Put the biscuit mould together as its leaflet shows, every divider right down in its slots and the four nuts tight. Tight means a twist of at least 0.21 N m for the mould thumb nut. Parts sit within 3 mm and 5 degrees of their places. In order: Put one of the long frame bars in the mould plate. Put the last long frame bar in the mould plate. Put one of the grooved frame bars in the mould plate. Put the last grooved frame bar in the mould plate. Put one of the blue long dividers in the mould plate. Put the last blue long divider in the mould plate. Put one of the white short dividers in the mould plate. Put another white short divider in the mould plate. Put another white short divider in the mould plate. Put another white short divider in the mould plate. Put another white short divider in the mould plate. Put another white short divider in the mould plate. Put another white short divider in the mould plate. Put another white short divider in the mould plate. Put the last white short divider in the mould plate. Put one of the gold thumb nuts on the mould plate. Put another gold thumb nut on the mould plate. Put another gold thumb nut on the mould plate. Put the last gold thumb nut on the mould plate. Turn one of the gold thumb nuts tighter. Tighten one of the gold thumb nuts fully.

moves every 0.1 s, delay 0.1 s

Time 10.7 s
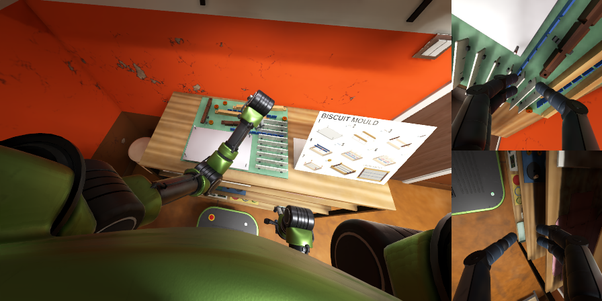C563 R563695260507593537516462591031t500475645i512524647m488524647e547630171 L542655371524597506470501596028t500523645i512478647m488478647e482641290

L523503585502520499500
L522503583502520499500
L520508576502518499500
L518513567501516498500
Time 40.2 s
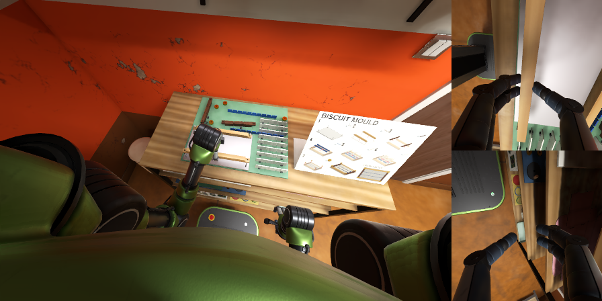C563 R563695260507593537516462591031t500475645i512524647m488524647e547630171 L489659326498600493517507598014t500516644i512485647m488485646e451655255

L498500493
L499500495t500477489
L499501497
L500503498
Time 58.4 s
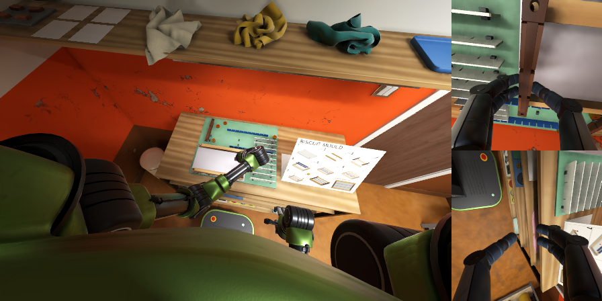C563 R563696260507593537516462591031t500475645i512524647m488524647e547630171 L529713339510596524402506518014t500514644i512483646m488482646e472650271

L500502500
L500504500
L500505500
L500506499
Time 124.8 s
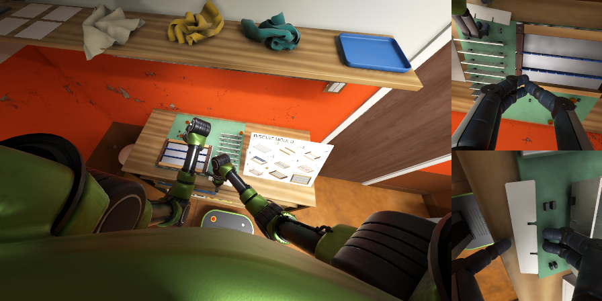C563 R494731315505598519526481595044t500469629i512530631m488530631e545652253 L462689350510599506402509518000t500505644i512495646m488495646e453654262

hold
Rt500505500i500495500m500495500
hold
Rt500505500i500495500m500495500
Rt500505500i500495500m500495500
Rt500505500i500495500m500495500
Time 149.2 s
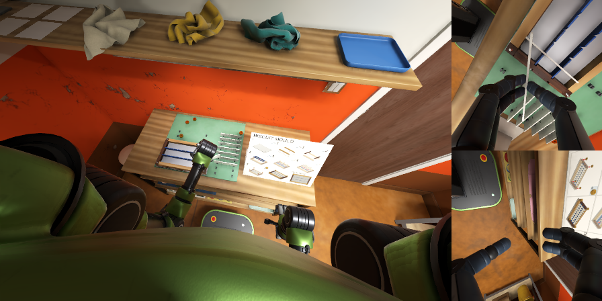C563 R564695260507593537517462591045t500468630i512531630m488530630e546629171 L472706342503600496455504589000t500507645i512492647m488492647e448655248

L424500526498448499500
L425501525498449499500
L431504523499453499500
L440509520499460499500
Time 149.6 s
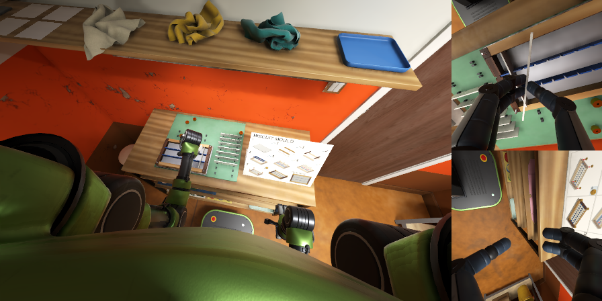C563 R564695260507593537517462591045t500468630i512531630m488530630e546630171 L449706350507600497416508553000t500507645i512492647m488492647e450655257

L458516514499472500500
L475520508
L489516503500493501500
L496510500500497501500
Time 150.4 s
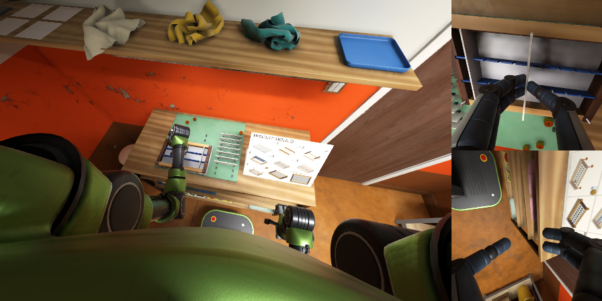C563 R564695260507593537517462591045t500468630i512531630m488530630e546630171 L433712355509600498402509518000t500507645i512492647m488492647e449654267

L501499500501500501500
L501497500503500502500
L501498500504501502500
L501501499
L500504499
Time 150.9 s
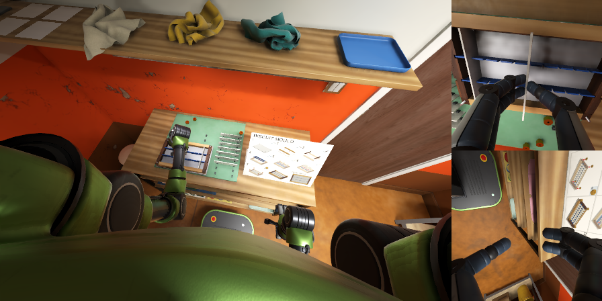C563 R564695260507593537517462591045t500468630i512531630m488530630e546630171 L433712355507600500402507518000t500507645i512492647m488492647e449654266

L500506499
L500507499
L500507499
L500507500
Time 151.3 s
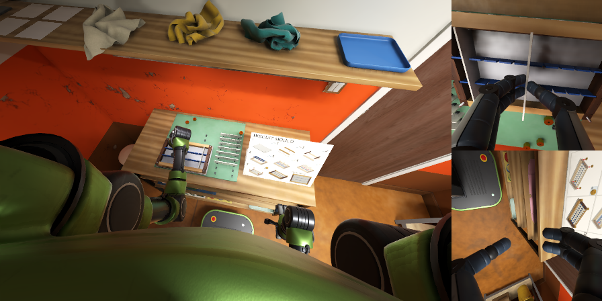C563 R564695260507593537517462591045t500468630i512531630m488530630e546630171 L433713355507600502402506519000t500507645i512492647m488492647e449654265

L500507500
L500507500
L500507499
L500507499
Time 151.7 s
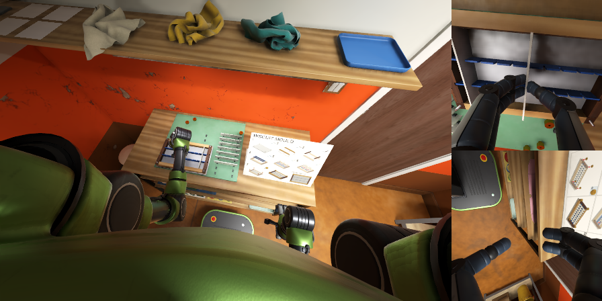C563 R564695260507593537517462591045t500468630i512531630m488530630e546630171 L433716355507600502402506519000t500507645i512492647m488492647e449654265

L500507499
L500506500
L500504500
hold
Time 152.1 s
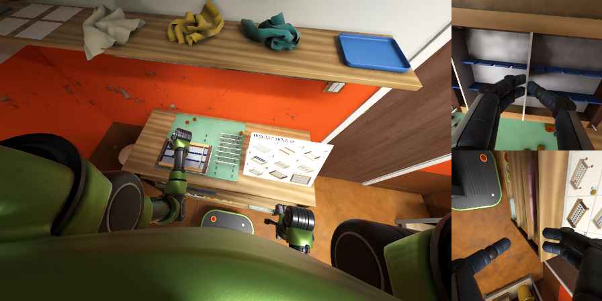C563 R564695260507593537517462591045t500468630i512531630m488530630e546630171 L433718355507600502402506519000t500507645i512492647m488492647e449654265

hold
hold
L500496499
L500492499
L500489499
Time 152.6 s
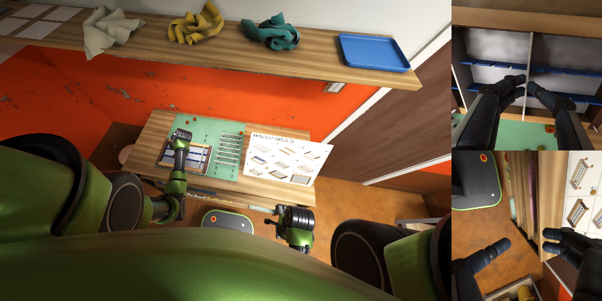C563 R564695260507593537517462591045t500468630i512531630m488530630e546630171 L433719355507600502402506519000t500507645i512492647m488492647e449654265

L500487499
L500487499
L500487499
L500487500
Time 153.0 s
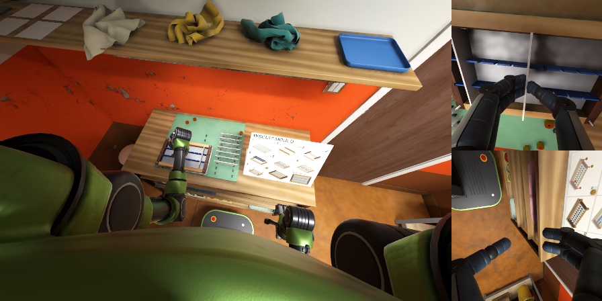C563 R564695260507593537517462591045t500468630i512531630m488530630e546630171 L433715355507600502402506519000t500507645i512492647m488492647e449654265

L500487500
L500487500
L501487500
hold
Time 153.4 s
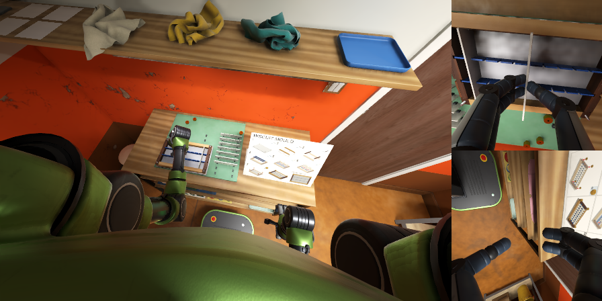C563 R564695260507593537517462591045t500468630i512531630m488530630e546630171 L433711355507600502402506519000t500507645i512492647m488492647e449654265

L500494499
L500497499
hold
hold
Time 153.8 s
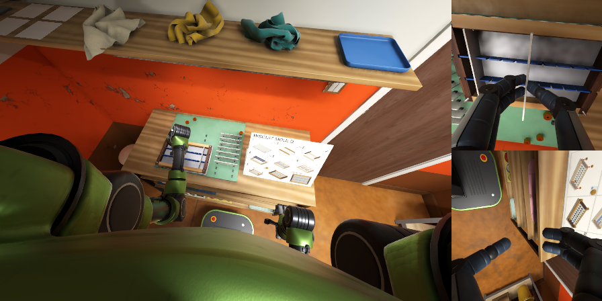C563 R564695260507593537517462591045t500468630i512531630m488530630e546630171 L433709355507600502402506519000t500507645i512492647m488492647e449654265

L500499500498499502500
L501499500496499504500
L501503501495500504500
L501508501496500504500
L500508501497500502500
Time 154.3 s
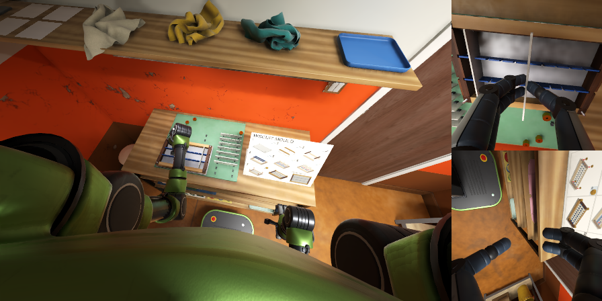C563 R564695260507593537517462591045t500468630i512531630m488530630e546630171 L434709356504600499402504518000t500507645i512492647m488492647e450654267

hold
L500502500
hold
hold
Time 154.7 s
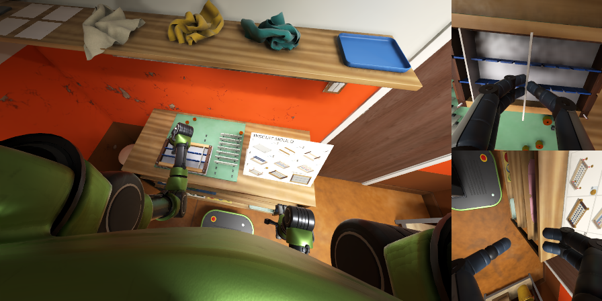C563 R564695260507593537517462591045t500468630i512531630m488530630e546630171 L433711356502600496402503518000t500507645i512492647m488492647e450653268

hold
L500501499
L500503499501500500500
L500505499
L500506499
L500506499
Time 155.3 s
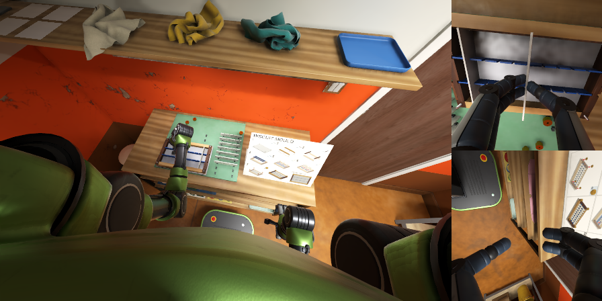C563 R564695260507593537517462591045t500468630i512531630m488530630e546630171 L433712356502600497402503518000t500507645i512492647m488492647e450654268

L500507499
L500507499
L500507499
L500507499
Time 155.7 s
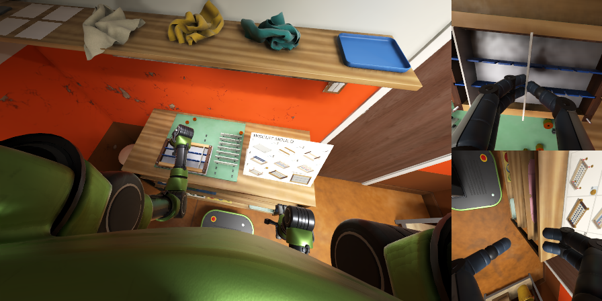C563 R564695260507593537517462591045t500468630i512531630m488530630e546630171 L433714356502600497402503518000t500507645i512492647m488492647e450654268

L500507500
L500507500
L500507500
L500507499
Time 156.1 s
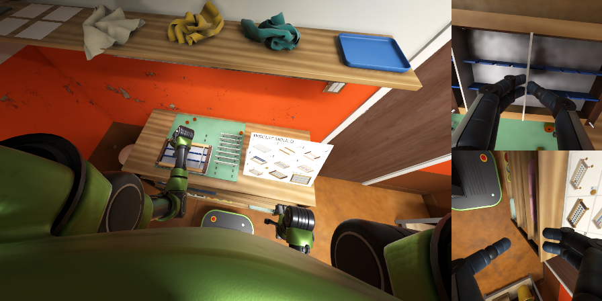C563 R564695260507593537517462591045t500468630i512531630m488530630e546630171 L433717356502600497402503518000t500507645i512492647m488492647e450654268

L500507499
L500506499
hold
hold
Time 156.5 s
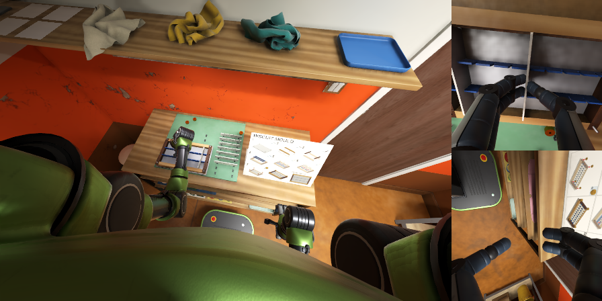C563 R564695260507593537517462591045t500468630i512531630m488530630e546630171 L433719356502600497402503518000t500507645i512492647m488492647e450653268

hold
Lt500493497i500507497m500507497
Lt500498499i500502499m500502499
Lt500501500i500499500m500499500
Lt500502500i500498500m500498500
Lt500503500i500497500m500497500
hold
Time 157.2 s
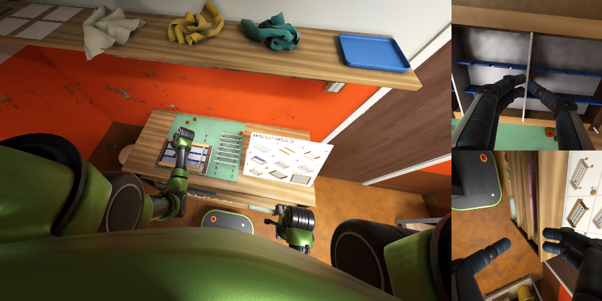C563 R564695260507593537517462591045t500468630i512531630m488530630e546630171 L433719356502600497402503518002t500510645i512490647m488491647e450653268

Li500498500m500498500
Lt500501500
Lt500501500
L500494500t500501500
L500488500t500501500
L500481499
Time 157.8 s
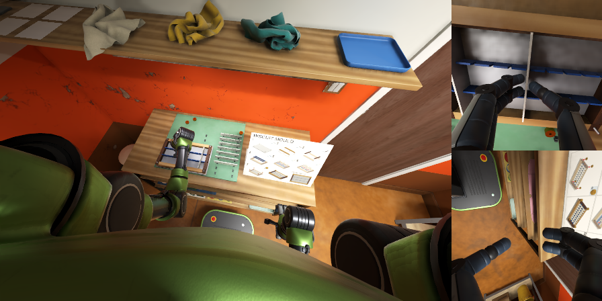C563 R564695260507593537517462591045t500468630i512531630m488530630e546630171 L433719356502600497402503518007t500512645i512488647m488488647e450653268

L503478499500502500500
L515481495500510500500
L531487493500521500500
L551493488501533501500
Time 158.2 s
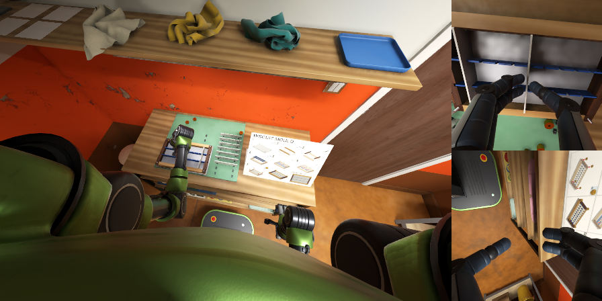C563 R564695260507593537517462591045t500468630i512531630m488530630e546630171 L434714356502600497402503520007t500513645i512488647m488488647e450654267

L565496485501543501500
L574497483501549500500
L577497482501552500500
L579497482501553499500
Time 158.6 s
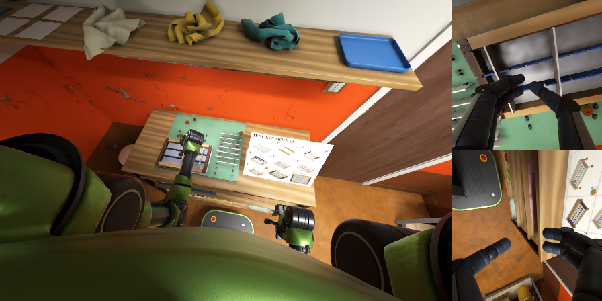C563 R564695260507593537517462591045t500468630i512531630m488530630e546630171 L451712352500600497417501556007t500513645i512488647m488488647e451655259

L579498482501553499500
L579498482501553498500
L579498482501552498500
L576501483501550498500
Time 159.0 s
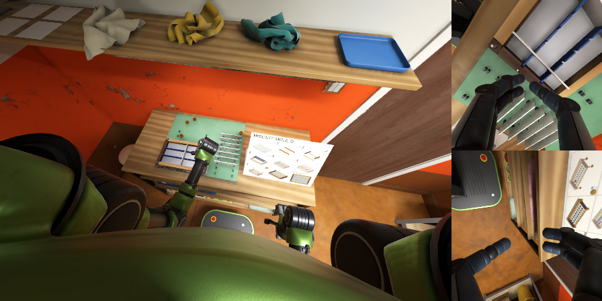C563 R564695260507593537517462591045t500468630i512531630m488530630e546630171 L475711347498600498459501591007t500513645i512488647m488488647e449655253

L570504485501546498500
L553511488501535498500
L534516493501523498500
L517515496
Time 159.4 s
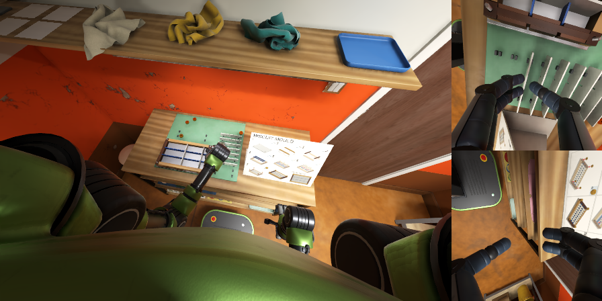C563 R564695260507593537517462591045t500468630i512531630m488530630e546630171 L497712342499600500508500600007t500513645i512488647m488488647e449655253

hold
L502504499500502499500
hold
hold
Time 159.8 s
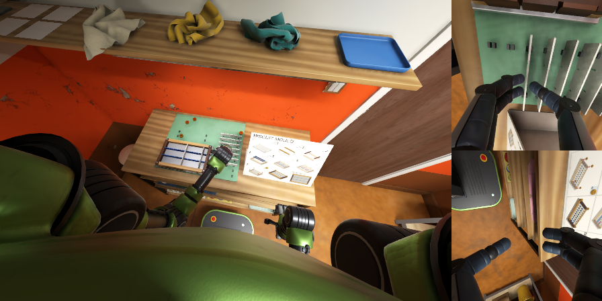C563 R564695260507593537517462591045t500468630i512531630m488530630e546630171 L501716341500600500518500598007t500513645i512488647m488488647e449655253

hold
L500505500
L500511500
L500515500
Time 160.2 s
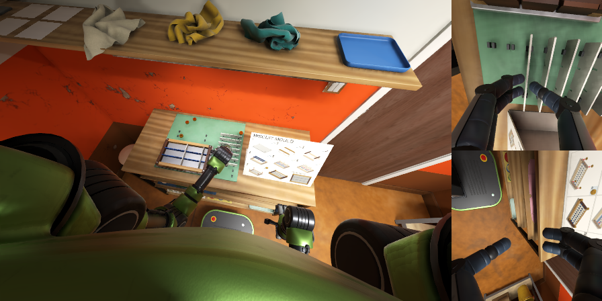C563 R564695260507593537517462591045t500468630i512531630m488530630e546630171 L501717341500600500518500598007t500513645i512488647m488488647e449655253

L500516500
L500512499
hold
hold
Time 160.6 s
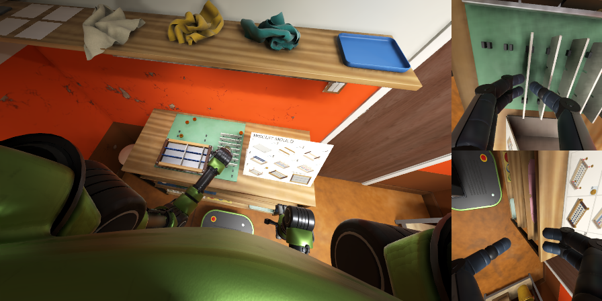C563 R564695260507593537517462591045t500468630i512531630m488530630e546630171 L501721341500600500518500598007t500513645i512488647m488488647e450655253

hold
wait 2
Lt500496500i500505500m500505500
hold
Lt500496500i500505500m500505500
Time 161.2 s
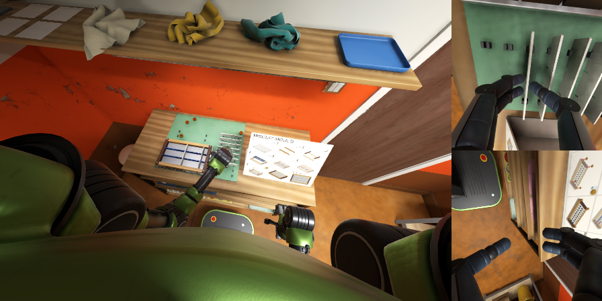C563 R564695260507593537517462591045t500468630i512531630m488530630e546630171 L501722341500600500518500598006t500512645i512489647m488489647e450655253

Li500505500m500505500
Lt500497498i500503498m500503498
Lt500493496i500505497m500505497
Lt500489495i500507496m500507496
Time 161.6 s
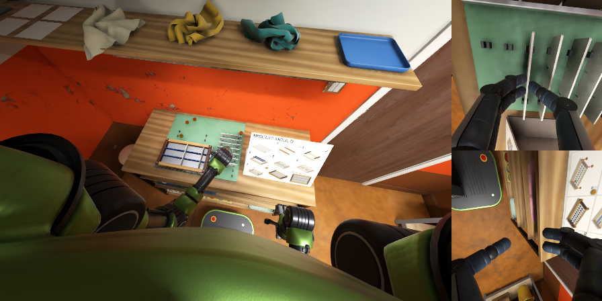C563 R564695260507593537517462591045t500468630i512531630m488530630e546630171 L501721341500600500518500598000t500510646i512493647m488493647e450655253

Lt500490496
L499494500t500491496
L499485500
L497471501500499500500
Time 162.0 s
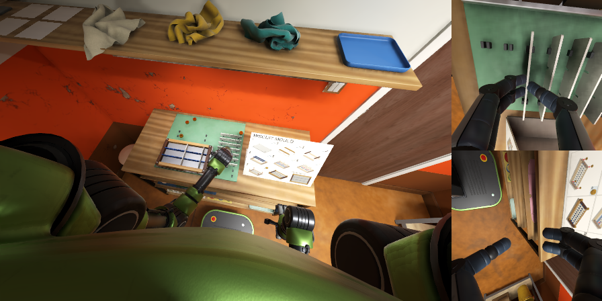C563 R564695260507593537517462591045t500468630i512531630m488530630e546630171 L501721341500600500518500598000t500508644i512493646m488493646e450655253

L493456502500497500500
L480454504499490500500
L459464508499481500500
L441478511498472500500
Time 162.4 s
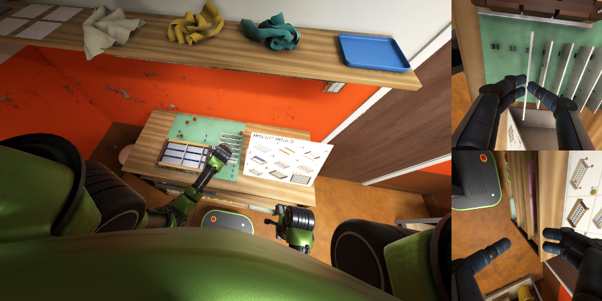C563 R563695260507593537517462591045t500468630i512531630m488530630e546630171 L499711342500600500515500599000t500508644i512493646m488493646e449655252

L428490514498466500500
L422496515498464500500
L420499516498463500500
L419500516498462501500
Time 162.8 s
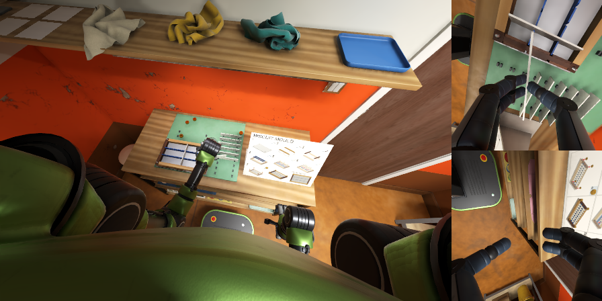C563 R564695260507593537517462591045t500468630i512531630m488530630e546630171 L483705345501600498489502599000t500508644i512493646m488493646e448655250

L419500516498462501500
L419501516498462500500
L418501516498462500500
L418500516499462500500
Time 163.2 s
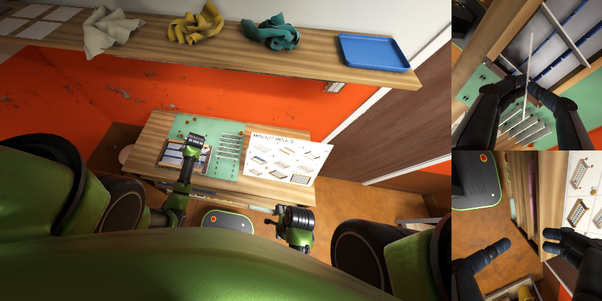C563 R564695260507593537517462591045t500468630i512531630m488530630e546630171 L456705350503600496447505585000t500508644i512493646m488493646e450655253

L418500516498462500500
L419500516499462500500
L419501516499462499500
L423503515499464499500
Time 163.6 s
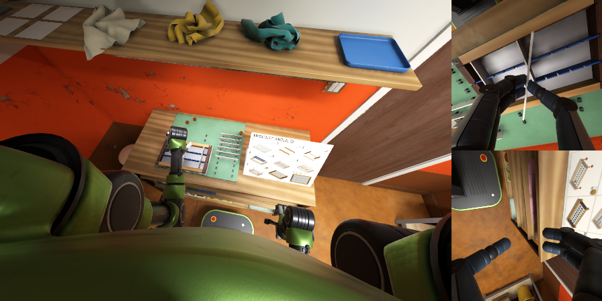C563 R564695260507593537517462591045t500468630i512531630m488530630e546630171 L432706355506600496419507558000t500508644i512493646m488493646e449654261

L429506514499467499500
L444511510499474500500
L464517506
L482518502500491501500
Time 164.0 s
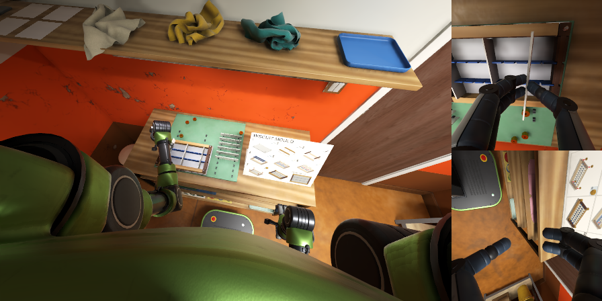C563 R564695260507593537517462591045t500468630i512531630m488530630e546630171 L410707360509600498404509525000t500508644i512493646m488493646e444652273

L493513500
L498506500
hold
hold
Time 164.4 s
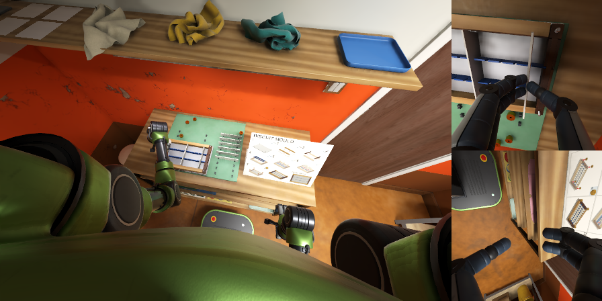C563 R564695260507593537517462591045t500468630i512531630m488530630e546630171 L405712360509600498402509518000t500508644i512493646m488493646e443652276

hold
L500501499
L500503499499501499500
L500505499499501498500
L500505500
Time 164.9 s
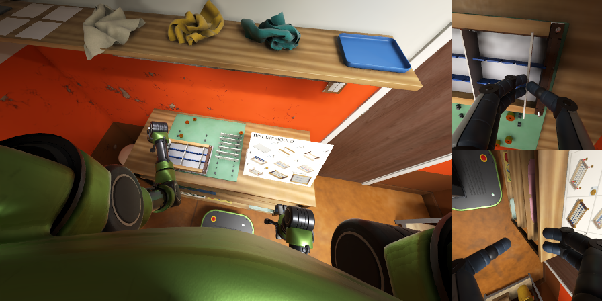C563 R564695260507593537517462591045t500468630i512531630m488530630e546630171 L405713360508600498402509518000t500508644i512493646m488493646e443652276

L500506500
L500507499
L500508499
L500508498
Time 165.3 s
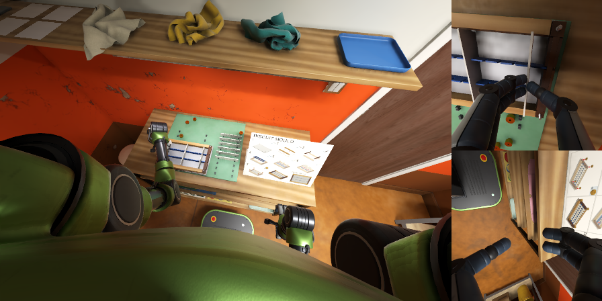C563 R564695260507593537517462591045t500468630i512531630m488530630e546630171 L405714361510599497402510518000t500508644i512493646m488493646e442651277

L501508498
L501498498t500493497i500508496m500509496
L500498498
L500498498
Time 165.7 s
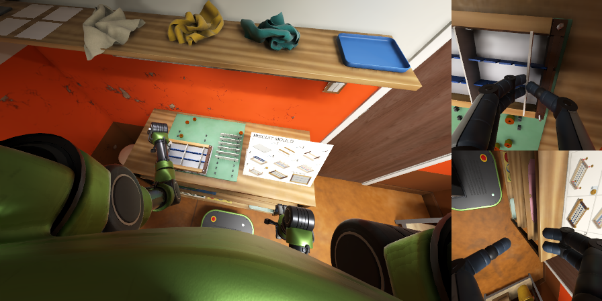C563 R563695260507593537517462591045t500468630i512531630m488530630e546630171 L405715361510599498402510518000t500507644i512492646m488492646e442651278

hold
hold
hold
hold
